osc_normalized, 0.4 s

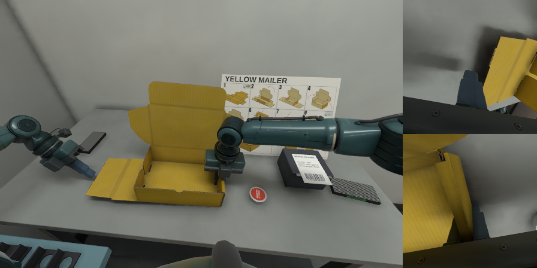R 446 -7 17, 0 9 -100, 9 -99 -9, 9. L 410 417 36, 5 -50 -86, 8 -86 50, 0. Base. Head 7 39. Camera 115 10 481, 77 10 -63, 12 -99 0

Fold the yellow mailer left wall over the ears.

[0.002, 0.007, -0.009, -0.154, -0.018, 0.001, 0.85, 0.012, -0.153, -0.063, 0.007, -0.001, -0.002, 1.00, 0.000, 0.000, 0.000, 0.000, 0.000]
